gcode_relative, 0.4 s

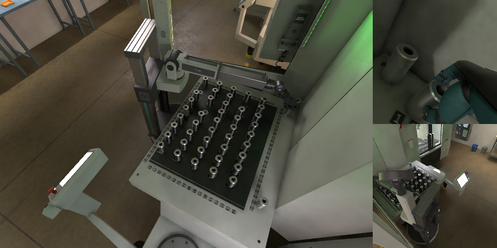R 985 -96 60, 16 -5 -99, 95 -28 17, 46, tips 15 24 121, 24 88 123, 6 81 123, -8 28 67, -17 30 58. Base. Camera 407 -1179 1216, -12 55 -83, 98 22 0

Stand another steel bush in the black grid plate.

G91 G1 X-20.7 Y6.0 Z2.1 A2.4 B7.4 C0.1 S45.8
M100 (thumb) -1.9 -18.9 4.9
M100 (index) 0.3 9.4 -0.9
M100 (middle) 0.8 8.3 1.4
M100 (ring) 0.1 -0.3 -0.9
M100 (little) -0.4 1.2 -1.8
